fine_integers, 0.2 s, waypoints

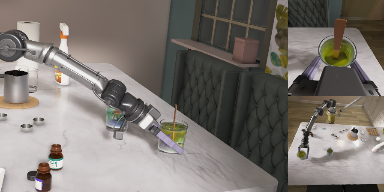R 821 14 55, 77 16 -62, 21 -98 0, 77. Camera 665 -1114 514, 5 96 -28, 100 -2 9
82058,1391,5549,-27298,-2887,-13319,7652

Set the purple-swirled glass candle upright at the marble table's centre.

82133,1441,5955,-27294,-2910,-13341,6647
